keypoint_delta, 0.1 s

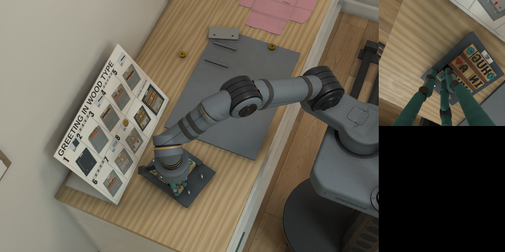R -139 1605 635, 1 100 -1, -78 1 62, 28. Base. Camera 1644, -6 88 47, 100 6 0

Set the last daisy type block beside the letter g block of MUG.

R500500500510500492489500508 B500500500
